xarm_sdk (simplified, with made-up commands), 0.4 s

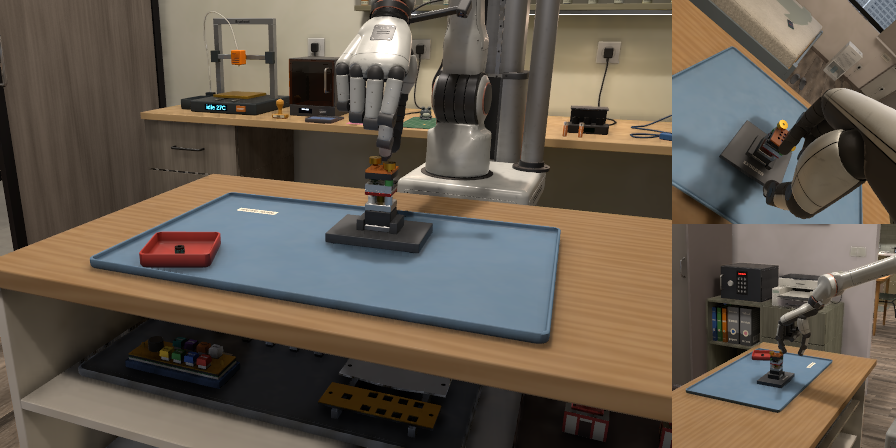R 603 20 139, 0 0 -100, 99 15 0, 26, tips 21 33 176, 22 98 177, 9 62 105, -14 57 93, -30 56 84. Base. Camera 1501 342 312, -87 -40 -30, -42 91 1
arm.set_servo_cartesian([602.6, 20.5, 138.9, -179.9, 0.2, 98.7])
arm.set_gripper_position(161)
arm.move_thumb(21.3, 32.6, 176.3)
arm.move_index(21.9, 97.7, 177.2)
arm.move_middle(9.2, 61.6, 105.0)
arm.move_ring(-14.4, 56.9, 93.4)
arm.move_little(-30.3, 55.9, 84.1)
base.move(0.0, 0.0, 0.0)

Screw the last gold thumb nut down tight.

arm.set_servo_cartesian([622.9, 24.1, 138.8, -179.9, 0.0, 98.8])
arm.set_gripper_position(169)
arm.move_thumb(20.9, 32.1, 176.3)
arm.move_index(20.9, 100.6, 177.8)
arm.move_middle(9.1, 61.9, 105.0)
arm.move_ring(-14.6, 57.5, 93.6)
arm.move_little(-30.2, 55.9, 84.2)
base.move(0.0, -0.1, 0.0)
